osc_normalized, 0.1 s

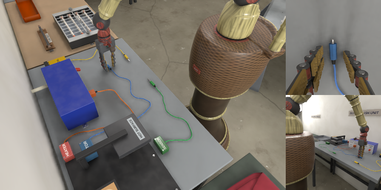R 604 -276 27, 0 0 -100, -98 -20 0, 41. Base. Camera 787 594 802, -26 -58 -77, -91 42 -1

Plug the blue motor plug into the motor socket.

[0.000, 0.001, -0.004, 0.000, 0.000, 0.000, 0.88, 0.000, 0.000, 0.000]
